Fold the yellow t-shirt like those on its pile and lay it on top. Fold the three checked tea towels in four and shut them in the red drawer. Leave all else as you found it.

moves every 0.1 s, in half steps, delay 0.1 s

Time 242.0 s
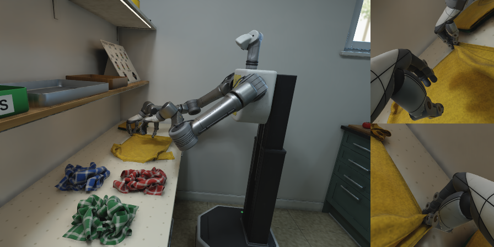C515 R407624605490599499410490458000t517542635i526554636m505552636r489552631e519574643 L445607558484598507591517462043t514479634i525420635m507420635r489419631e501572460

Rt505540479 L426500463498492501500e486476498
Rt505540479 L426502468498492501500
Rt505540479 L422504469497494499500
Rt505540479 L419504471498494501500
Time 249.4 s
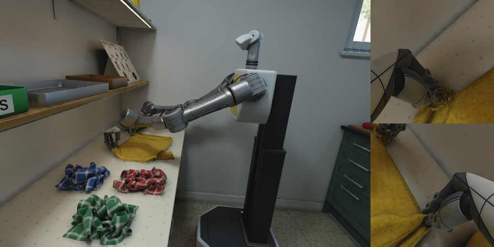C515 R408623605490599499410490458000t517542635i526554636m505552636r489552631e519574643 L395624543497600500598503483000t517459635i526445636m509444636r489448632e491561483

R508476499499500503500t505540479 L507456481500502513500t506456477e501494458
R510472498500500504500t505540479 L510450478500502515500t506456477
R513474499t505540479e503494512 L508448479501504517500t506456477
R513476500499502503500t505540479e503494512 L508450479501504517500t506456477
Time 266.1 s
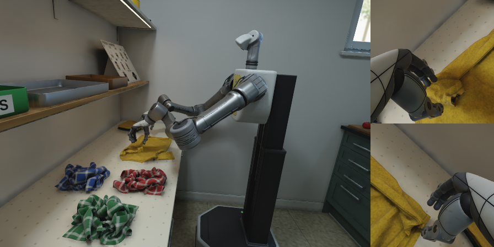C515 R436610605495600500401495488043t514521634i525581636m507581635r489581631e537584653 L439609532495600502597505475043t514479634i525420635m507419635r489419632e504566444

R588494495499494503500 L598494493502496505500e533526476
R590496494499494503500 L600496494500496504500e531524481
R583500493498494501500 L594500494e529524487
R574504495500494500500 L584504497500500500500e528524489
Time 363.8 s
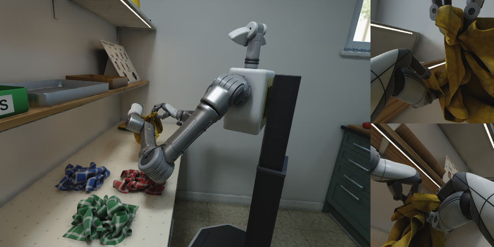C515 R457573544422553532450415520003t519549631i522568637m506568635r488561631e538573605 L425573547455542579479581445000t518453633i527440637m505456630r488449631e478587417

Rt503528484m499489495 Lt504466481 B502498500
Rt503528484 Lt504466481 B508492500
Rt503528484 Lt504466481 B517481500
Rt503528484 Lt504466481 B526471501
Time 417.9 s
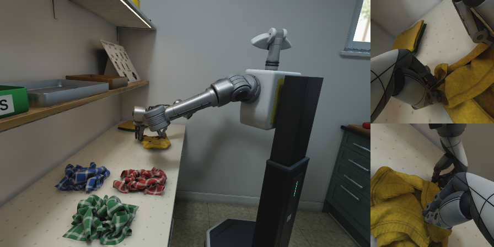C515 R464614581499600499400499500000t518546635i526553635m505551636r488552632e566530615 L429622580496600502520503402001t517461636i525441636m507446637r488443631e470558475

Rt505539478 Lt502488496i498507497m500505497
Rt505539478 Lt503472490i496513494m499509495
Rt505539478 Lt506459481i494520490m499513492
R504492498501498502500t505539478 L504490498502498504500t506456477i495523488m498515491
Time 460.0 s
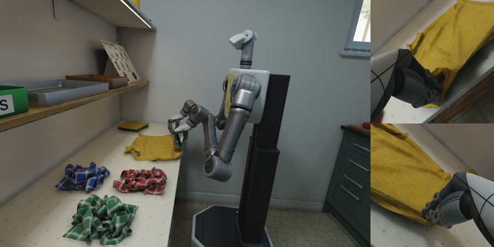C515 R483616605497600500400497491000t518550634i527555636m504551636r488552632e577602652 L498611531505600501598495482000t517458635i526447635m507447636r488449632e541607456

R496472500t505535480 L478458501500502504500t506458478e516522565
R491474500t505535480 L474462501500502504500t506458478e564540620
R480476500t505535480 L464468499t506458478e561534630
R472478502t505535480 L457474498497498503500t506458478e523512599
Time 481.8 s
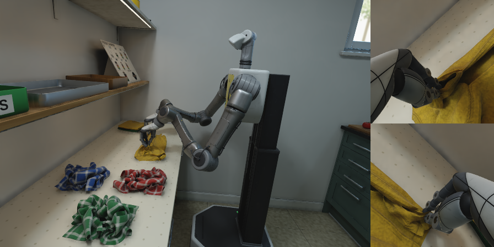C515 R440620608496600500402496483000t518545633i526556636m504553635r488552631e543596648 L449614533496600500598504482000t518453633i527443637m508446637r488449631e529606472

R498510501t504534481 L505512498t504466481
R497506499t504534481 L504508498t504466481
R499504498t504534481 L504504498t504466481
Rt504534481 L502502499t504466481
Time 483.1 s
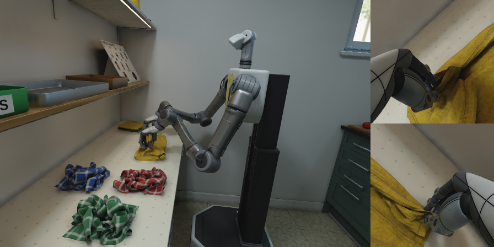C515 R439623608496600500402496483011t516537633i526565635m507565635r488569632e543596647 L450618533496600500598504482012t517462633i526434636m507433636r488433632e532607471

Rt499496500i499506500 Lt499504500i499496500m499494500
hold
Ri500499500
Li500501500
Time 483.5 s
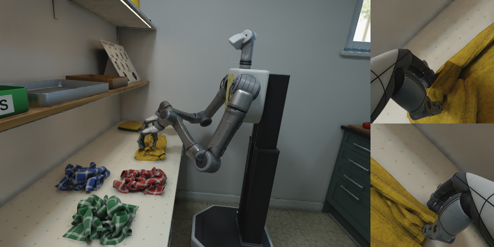C515 R439623608496600500402496483036t514524634i525577635m507577636r488578631e543596647 L450618533496600500598504482036t514476634i525423636m506423635r488423631e532607471

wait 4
R502484499 L502486499
R502468499 L502470499
R502456499 L500458500
R500450500 L494452501e466486507
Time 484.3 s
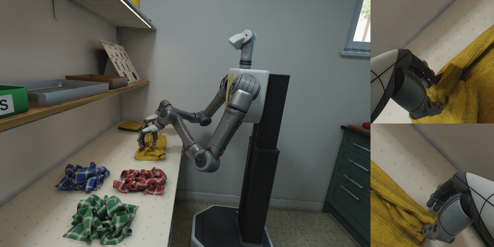C515 R439620608496600500402496483036t514524634i525576635m507577636r488578631e542596647 L450615533496600500598504482036t514476634i525423636m506423635r488423631e530606472

R497448503 L482450504
R493448508 L472452506
R490456511 L463458510
R490464511 L459466512
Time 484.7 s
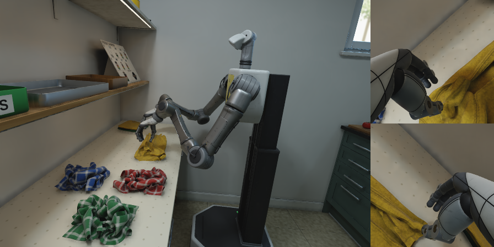C515 R438609609496600500401496483036t514524634i525576635m507577636r488578631e538592649 L446605534496600500598504482036t514476634i525423636m506423635r488423631e522603474

R492476510 L463476510
R494484507 L472486506
R499490503 L486492502
hold
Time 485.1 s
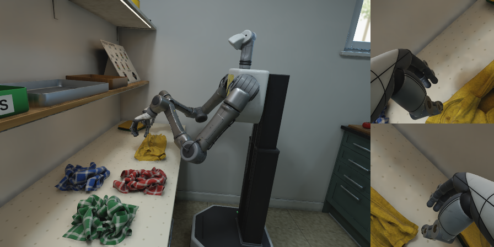C515 R435604611496600500402496483036t514524634i525576635m507577636r488578631e535590651 L438600536497600500598503482036t514476634i525423636m506423635r488423631e515599478

hold
R502498499
Rt500499500i500501500r500501500 L502498499t500501500i500499500r500499500
R501502497 L501502508e491494495
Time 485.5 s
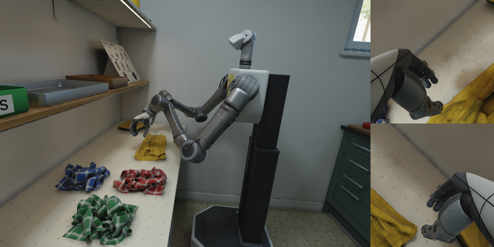C515 R435604611496600500402496483036t514524634i525576635m507577636r488578631e535589651 L437600537496600500598504482036t514476634i525423636m506423635r488423631e514598478

R502506495500502500500 L499506518e484490494
R501512493500504500500 L497512528e481486498
R501516493 L496518535e486490508
R503522492500504500500 L496524539e494496516
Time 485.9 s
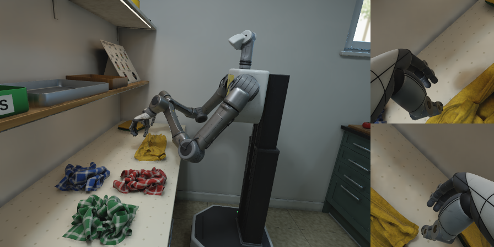C515 R435605611497600500401496485037t514524634i525577635m507577636r488578631e535590650 L437602540496600500598504482037t514476634i525423636m506423635r488422631e512597477

R503524492 L498526538e492494510
R503526492500504500500 L499530531e488490497
R503526492500504500500 L498534525e493496499
R501528493501504502500 L499536522e503504507
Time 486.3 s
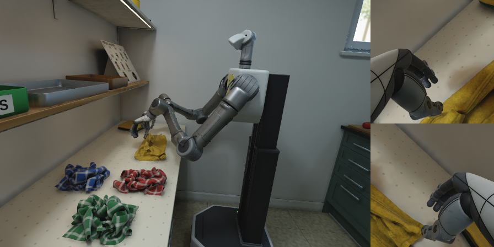C515 R435611610497600499401497487037t514524634i525577635m507577636r488579631e537592648 L436608549497600500598503482037t514476634i525423636m506423635r488422631e510595479

R502530495501504502500 L502538519e509506509
R503528497500504500500 L502538514e509506505
R505526496500504500500 L501534508e502502495
R503520497 L502528504e499500492
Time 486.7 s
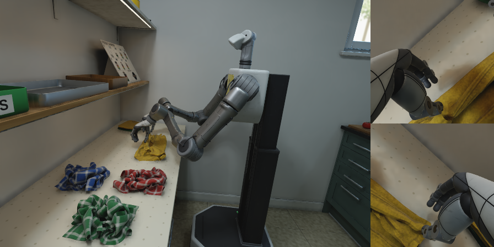C515 R435617609497600500401497490037t514524634i525577635m507577636r488579631e539595646 L435616553497600500598503482037t514476634i525423636m506423635r488422631e511596481

R501514497 L501520502
hold
R502500499500502500500
hold
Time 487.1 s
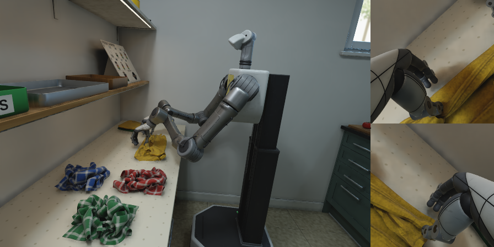C515 R436621608496600500400496491037t514524634i525577635m507577636r488579631e540596645 L435621554496600500598503482037t514476634i525423636m506423635r488422631e511596480

hold
hold
hold
R502502499 L502504499
R502512499 L502512499
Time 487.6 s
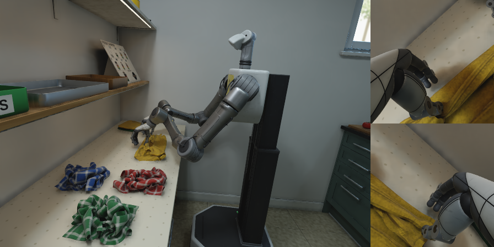C515 R435621608497600500400497492037t514524634i525577635m507577636r488579631e540597644 L435621554496600500598504482037t514476634i525423636m506423635r488422631e511596480

R501518497 L501516497
R501516497 L501516497
R501512497 L502512499
R504508498 L502506499
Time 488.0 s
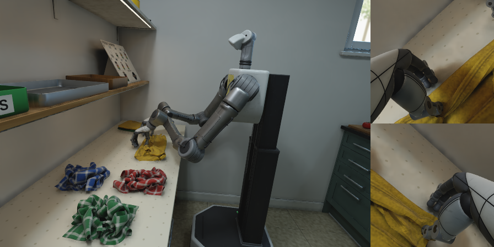C515 R435625608497600500400497492038t514523634i525577635m507577636r488579631e541597644 L435625554497600500598504482038t514477634i525423636m506423635r488422631e512597480

R504508498 L502506499
Rt500500501
R501506497 L500504500
R501504497
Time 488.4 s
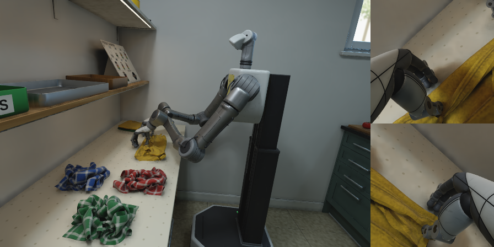C515 R436625608497600500400497492037t514524634i525577635m507577636r488579631e541597643 L435625554497600500598503482037t514476634i525423636m506423635r488422631e512597480

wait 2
Rt500502500i500499500m500498500r500499500 Lt500499501i500502500m500502500r500501500
R502504499t501506500i500496500m500494500r500495500 Lt501495500i500506500m500505500r500505500
Rt501509500i500493500m500491500r500492500 Lt501492500i500509500m500508500r500508500
Rt502512500i500490500m500490500r500490500 Lt502489500i500510500m500510500r500510500
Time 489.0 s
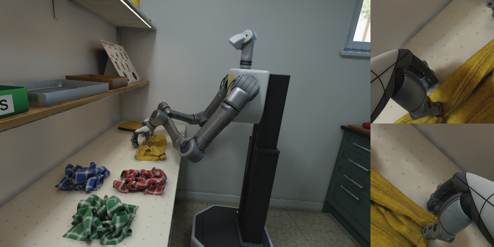C515 R436625608497600500400497492035t514524634i525576635m507575636r488577631e541597644 L435625554497600500598503482035t514476634i525425636m506425635r488423631e512597480

Rt500501499i500489500m500494499r500489500 Lt501497500i500506500m500511500r500510500
Ri500496500m500494499r500495500 L499504498t500500499i500506500m500505500r500504500
Ri500496500m500496500r500495500 L499504498t501495499i500502500m501500500r500505500
Rt501508499i500497499m500499500r500496500 Lt502480495i499508497m500502498r500505500
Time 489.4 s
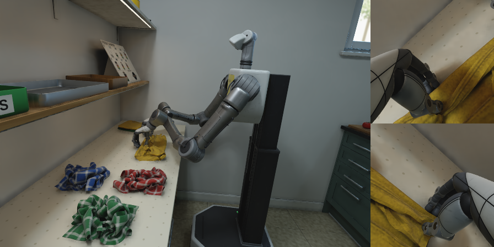C515 R436625608497600500400497492020t515528634i525565635m507565635r488565631e541597643 L435625554497600500598503482023t514475635i525435636m506437636r488435631e512597480

Rt502524494i499489496m500497498 L502502499501500502500t504465489i498515493m500507496
Rt504537487i497483493m499493496 Lt505459483i497519491m499510495
R501502497t504534485i497483493m499491496r500498500 Lt503473488m500508497r500502500
R503500497t502527487m500492497r500497500 Lt502473487r500502500
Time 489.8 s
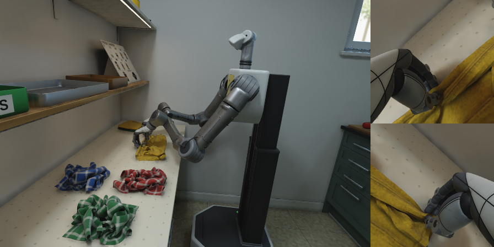C515 R435626608497600500400497492000t518543631i524558633m506561633r488561631e541598643 L435625554497600500598503482001t518457631i524442633m506440633r488439631e512597480

R504502498t502526487i498483493m500493498r500497500 L501500497t503473487i498517493m500507497r500503500
R502504499t502524489i498483493r500497500 L501502497t502475488i498517493m499508497r500503500
R502506499t502521491i499485494m500494498r500497500 L502504499t502479491i497515495m499507498r500503500
Rt501517494i499487496m500495499r500497500 Lt501483493i496513495r500503500
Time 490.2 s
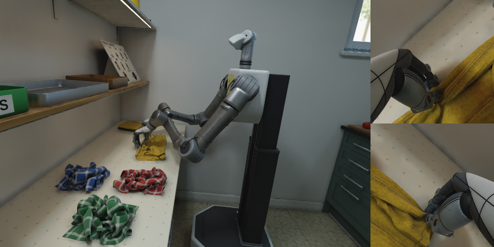C515 R435626608496600500400496492000t518544631i523559634m506558633r488558631e541598643 L435625554496600501598504482000t518456631i527441634m506441634r488442631e513597480

R502504499t501512496i499489497m500496499r500497500 Lt501487496i497511497m500505499
Rt500508498i499491498m500496499 L499504498t500491497i498509497m500504499r500502500
Rt500505499i499493498m500497499r500498500 Lt500494499i498507498m500503500
Rt500503500i500495499m500498500 Lt500496500i499505499r500502500
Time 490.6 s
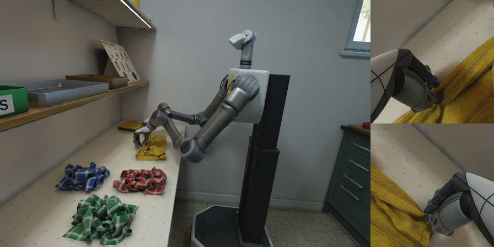C515 R435626608496600500400496492000t517543632i524558635m506558634r488554631e541598643 L435625554496600501598504482000t517457632i525442635m506442635r488445631e513597480

Rt499501500i499496499 Lt500498500i499504499m500501500
Rt499500500r500499500 L501504497t499500500
R502504499t499499501i499496499 Li499504499r500502500
Rt499498501i500497499r500499500 Lt499501500i500503499
Rm500499500
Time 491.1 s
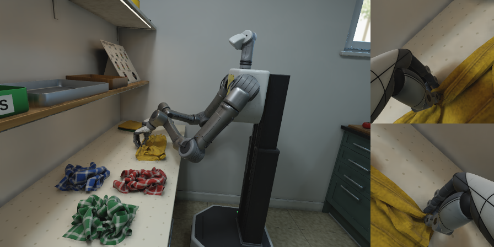C515 R435625608496600500400496492000t517542633i525558636m506558635r488552632e541598643 L435625554496600501598504482000t517458633i525442636m506442635r488447632e512597480

Rm500498500r500499500 Lt499502501
L504504498i499502500
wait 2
Rt500501500i499496499m500498499 Lt500499500i499504499m500502500
Rt501512496i498489496m500494497 Lt501488496i498510496m500505498
Rt503525489i496482492m499491495 Lt503475489i497517492m500509496
Rt504534482i495477489m499487494 Lt504466482i496523488m499512493
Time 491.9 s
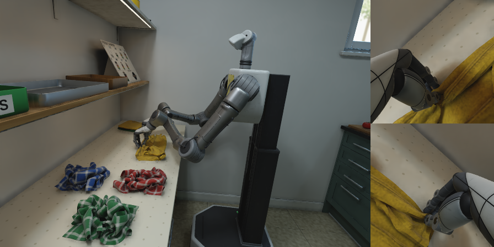C515 R435625608496600500400496492000t517543633i526558636m507557636r488551632e541598643 L435625554496600501598504482000t517458633i525442636m506443635r488448632e513597480

Rt504534482 Lt504466483m499512494
Rt504533482m500489494 Lt504467483
Rt504534482i495476488m499488493 Lt504467482i496524488
Rt504534482 Lt504467482i496525488m500512494
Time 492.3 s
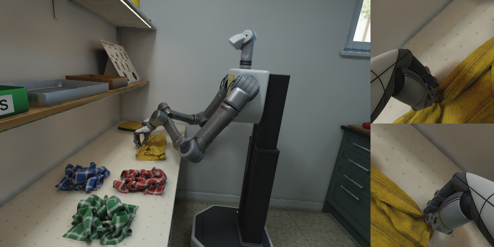C515 R435625608496600500400496492000t518544633i525558636m507556635r488551632e541598643 L435625554496600501598504482000t518456633i524441636m505444635r488448632e513597480

Rt504534482 Lt504467482
Rt504533482m502490495 Lt504467482
Rt504533482 Lt504466482
Rt504533482 L501502497t504466482i495525488
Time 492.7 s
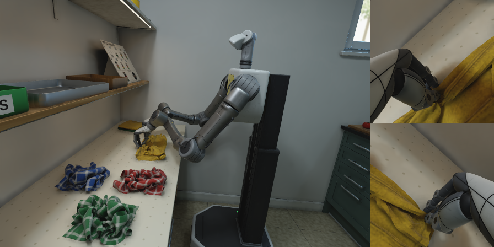C515 R435625608496600500400496492000t518545633i526558636m506554634r488551631e541598643 L435625554496600501598504482000t518456633i525441636m505444635r488448632e513597480

R502498499t504533482 L499498498t504466482
R502490499t504534482 L497494499t504466482
R498480501t504534482i494475488m498489494 L496486500t504466482
R496472500t504534482 L493480499t504466482m500512494
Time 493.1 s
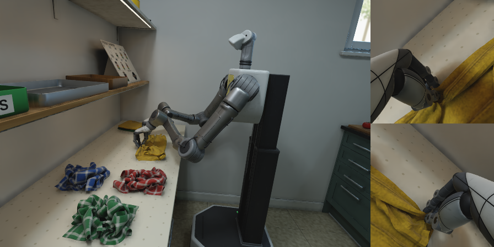C515 R435624608497600500400497492000t518545633i526558636m507554635r488551631e541598643 L435624554496600501598504482000t518456633i526442636m505444635r488448632e512597480

R489470501t504534482 L489480501t504466482
R483472501t504534482 L486482502t504466482
R479478503t504534482 L481484502t504466482
R479484503t504534482 L479488503t504466482
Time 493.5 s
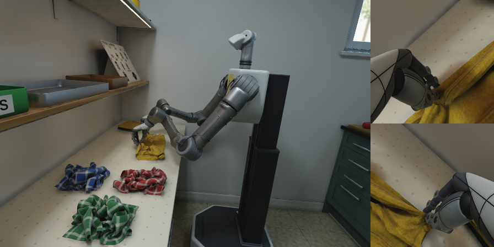C515 R432619609497600500400497492000t518545633i525558636m504553634r488551631e537595644 L432621555496600501598504482000t518456633i526442636m505445635r488448632e510595481

R483488501t504534482 L484492503t504466482
R487492501t504534482 L487494501t504466482
R494494501t504534482 Lt504466482
Rt504534482 Lt504466482
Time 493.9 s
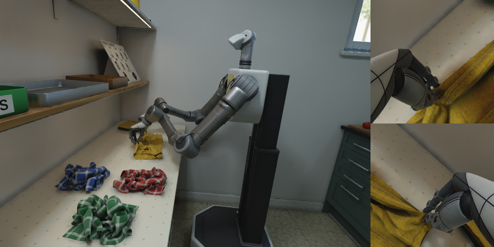C515 R428617610497600500400497492000t518545633i525558636m504553634r488551631e534593644 L428619555496600500598504482000t518456633i526442636m505445635r488448632e507593483

Rt504534482 Lt504466482
Rt504534482i494474488 Lt504466482
Rt504534482 Lt504466482
Rt504534482 Lt504466482
Rt504534481 Lt504466482
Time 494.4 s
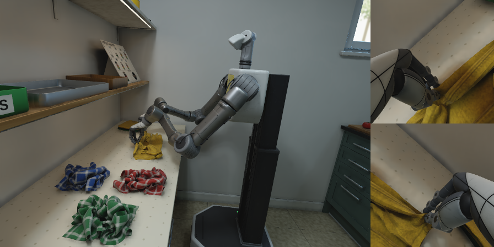C515 R428617610497600500400497492000t518545633i526558637m504553634r488551631e533593644 L428619555496600501598504482000t518456633i526442636m505445635r488448632e507593483

Rt504534481m502489494 Lt504466482 B505498492
Rt504534481 L502498499t504466482 B514495477
Rt504534481 Lt504466482i493525488 B523491459
Rt504534481i493474487 Lt504466482 B530488446
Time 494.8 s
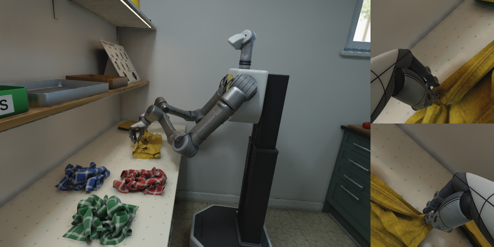C515 R429616615496600500400496495000t518546633i526558637m507554635r488551631e534593647 L427619561496600501598504479000t518456633i526442636m505445635r488448632e503593486

Rt504534481 Lt504466482i493525488 B535486440
Rt504534481 Lt504466482m500512494 B535487440
Rt504534481i492474488m498487494 Lt504465482 B529489448
Rt504534481 Lt504465482 B521492462
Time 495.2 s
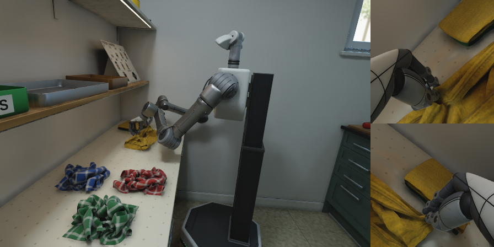C515 R429617651497600500401497512000t518546633i527557637m507555635r488551631e539593662 L418620598497600501593504463000t518456633i527443636m505446635r488448632e481593510

Rt504534481 L506494493t504465481i493525488 B511495480
Rt505536481i492475488m498487493 Lt504465481
Rt505536481 Lt504465481
Rt505536481 Lt504465481
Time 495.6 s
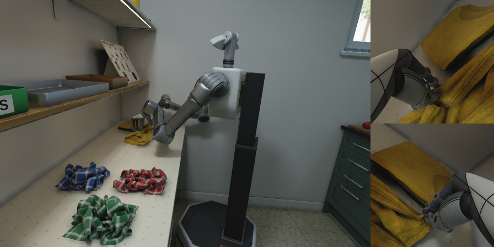C515 R433617665497600500402497519000t518545633i527556636m508554636r488551631e543593669 L417619613497600501590504456000t518455633i526442637m505446635r488448632e474593521

Rt505537480m497486493 Lt504465481i493526488
Rt505537480 Lt504465481
Rt505537480 Lt504465481
Rt505536480 Lt505464481m501512494
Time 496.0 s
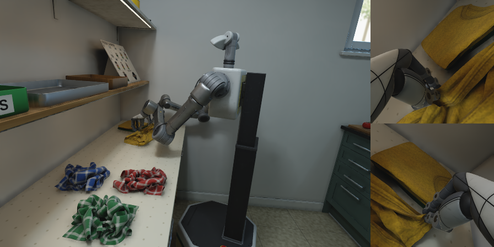C515 R432617665497600501402497519000t518545634i527556636m503553636r488551631e543593669 L417619613497600501590504456000t518456633i526443637m505447635r488448632e474593521

Rt505536480 Lt505464481
R501498497t505536480 Lt505464481
Rt505536480 Lt505463480i493526487m499512493
Rt505536481 Lt505463480
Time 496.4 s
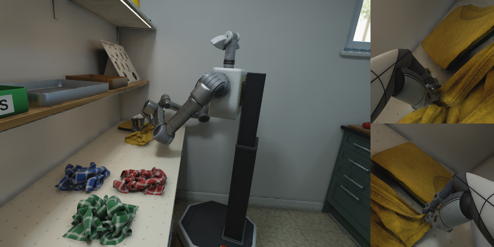C515 R433617664497600501402497519000t518545634i527556636m502552635r488550631e543593669 L417619612497600502590504456000t518456634i526443637m507447636r488448632e474593521

Rt505536481 Lt505463480
Rt505536480 Lt505463480i493526487
R500492500t505536480 L499492498t505464480
R497482499501500502500t505536480 L497482499499500503500t505464480
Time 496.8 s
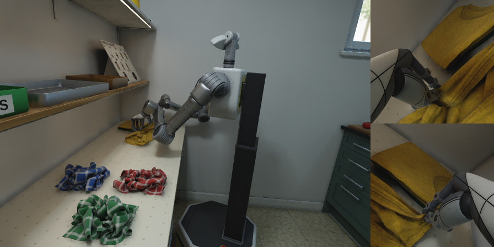C515 R433617664497600501402497519000t518546634i527556636m502552635r488550631e543593669 L417619612497600502590504456000t518455634i526443637m502448635r488449631e474593521

R492472501500500504500t505536480 L492472501501502506500t505464480
R486466504501500506500t505536480 L486464502501504508500t505464480
R478468505500500509500t505536480 L478466505501504511500t505464480
R470478507500502509500t505536480 L473478508499502512500t505464480
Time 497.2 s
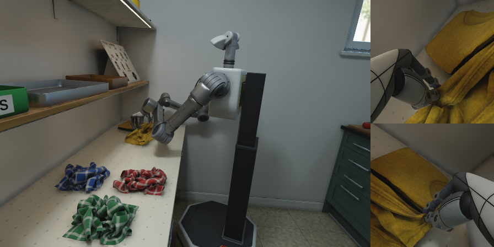C515 R431612665494600501402494519000t518546634i527556636m502552635r488550631e541592670 L415614613493600502589507455000t518455634i526443637m502448635r488449631e472592521

R465490509501502511500t505535480 L467488509500502513500t505464480
R460494509501502511500t505535480 L458492510500504515500t505464480
R457496511501502511500t505535480 L455494512500504515500t505464480
R453496513501502513500t505535480 L453496513501502517500t505464480
